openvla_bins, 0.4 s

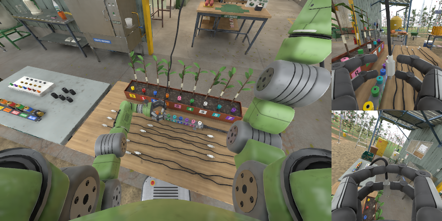R 116 -409 188, -93 -30 21, 33 -94 12, 0, tips 17 -7 130, 18 6 131, -18 11 128, -18 -12 127. L 5 2 701, 100 8 -2, -8 83 -55, 34, tips 18 25 130, 18 -25 131, -18 -25 131, -18 25 131. Base. Head 0 55. Camera 1533, 0 -57 -82

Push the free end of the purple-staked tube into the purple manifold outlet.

127 123 119 128 128 128 0 128 128 128 128 128 128 128 128 128 128 128 128 130 128 125 125 132 127 69 128 128 128 128 128 128 128 128 128 128 128 128 128 128 128 128 128
